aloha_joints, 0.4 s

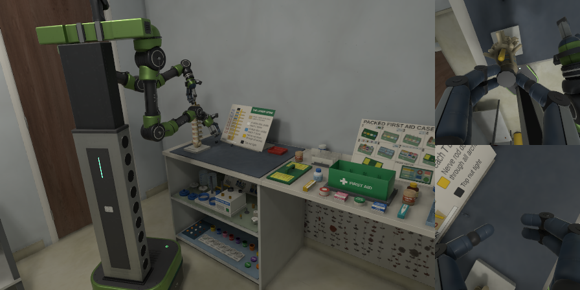R joints 26 -13 115 -3 -45 141, 451 -474 957, 14 -57 -81, -99 -6 -13, 36, tips 0 -27 129, 12 26 130, -12 27 131. L joints -41 60 49 42 -108 97, 544 -276 1165, 1 0 -100, -74 -67 -1, 22, tips 0 20 144, 12 -19 146, -12 -19 146. Torso joints 725. Base. Camera -1355 -899 1507, 92 23 -32, 22 -97 -6
[-0.720, 1.052, 0.849, 0.727, -1.890, 1.698, 0.17, 0.000, 0.020, 0.144, 0.012, -0.019, 0.146, -0.012, -0.019, 0.146, 0.447, -0.219, 2.008, -0.054, -0.788, 2.457, 0.29, 0.000, -0.027, 0.129, 0.012, 0.026, 0.130, -0.012, 0.027, 0.131, 0.725, 0.000, 0.000, 0.000]

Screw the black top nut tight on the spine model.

[-0.722, 1.124, 0.704, 0.725, -1.971, 1.489, 0.05, 0.000, 0.012, 0.142, 0.012, -0.012, 0.144, -0.012, -0.013, 0.144, 0.448, -0.219, 2.008, -0.052, -0.789, 2.456, 0.29, 0.000, -0.027, 0.129, 0.012, 0.026, 0.130, -0.012, 0.027, 0.131, 0.725, 0.000, 0.000, 0.000]
